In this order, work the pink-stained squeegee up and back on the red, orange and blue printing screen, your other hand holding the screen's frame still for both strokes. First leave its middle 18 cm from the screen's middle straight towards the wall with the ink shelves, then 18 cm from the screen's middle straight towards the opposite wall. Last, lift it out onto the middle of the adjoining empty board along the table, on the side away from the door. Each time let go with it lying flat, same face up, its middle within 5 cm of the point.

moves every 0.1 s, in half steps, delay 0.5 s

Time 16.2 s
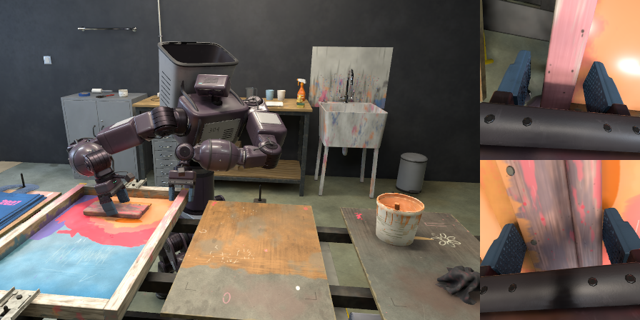C519 R397637526531595497490500401089e334608597 L448635541496591458400500509062e533604584

R599474459 L602474526500484500500e597444516
R601488458 L607484527501484498500e598458527
R600494455 L607490527503484500500e595478535
R602494456 L607490527503484500500e596466542
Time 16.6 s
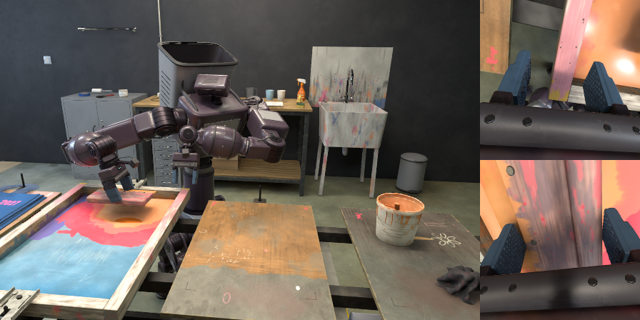C519 R407621521531595497490500401089e334601582 L455618546498590458400500506062e540596583

R603494455e557444398 L610492526501482498500e594464547
R601492458 L607488527500484500500e587478555
R592496461 L598492524502486501500
R588500463501498498500 L592494519502486501500
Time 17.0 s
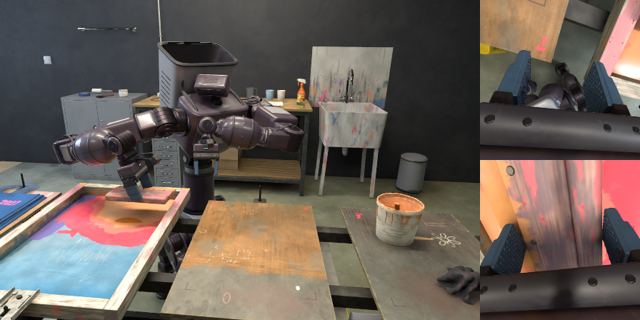C519 R428617512530595497490500401089e342593558 L477614551502591458400500495062e560587588

R570500468 L572496518501488498500
R545500478498500499500 L548494512501492498500
R526502485e530454481 L530496508501496498500
R522502487e523480483 L526498507500496500500
